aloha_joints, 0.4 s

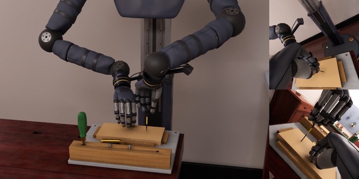R joints 30 29 -89 102 -31 -58 87, 432 -2 36, 36 14 -92, 87 32 39, 0, tips 16 42 123, 21 55 125, 4 55 125, -12 56 122, -27 58 110. L joints 64 19 -86 64 106 -92 -117, 463 76 111, -4 -4 -100, 94 35 -5, 0, tips 15 -40 125, 21 -51 125, 4 -55 125, -12 -50 122, -28 -52 110. Torso joints 915. Base. Camera 1688 273 652, -91 -19 -36, -20 98 -1
[1.115, 0.324, -1.497, 1.110, 1.855, -1.607, -2.050, 0.00, 0.015, -0.040, 0.125, 0.021, -0.051, 0.125, 0.004, -0.055, 0.125, -0.012, -0.050, 0.122, -0.028, -0.052, 0.110, 0.516, 0.504, -1.546, 1.788, -0.547, -1.005, 1.526, 0.00, 0.016, 0.042, 0.123, 0.021, 0.055, 0.125, 0.004, 0.055, 0.125, -0.012, 0.056, 0.122, -0.027, 0.058, 0.110, 0.915, 0.000, 0.000, 0.000]

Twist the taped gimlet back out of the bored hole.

[1.005, 0.599, -1.434, 1.500, 1.790, -1.047, -1.209, 0.00, 0.021, -0.079, 0.100, 0.019, -0.032, 0.114, 0.005, -0.043, 0.119, -0.012, -0.048, 0.122, -0.028, -0.050, 0.109, 0.513, 0.505, -1.550, 1.775, -0.545, -0.996, 1.531, 0.20, 0.016, 0.019, 0.127, 0.021, 0.055, 0.125, 0.004, 0.054, 0.125, -0.012, 0.056, 0.122, -0.028, 0.058, 0.110, 0.915, 0.000, 0.000, 0.000]
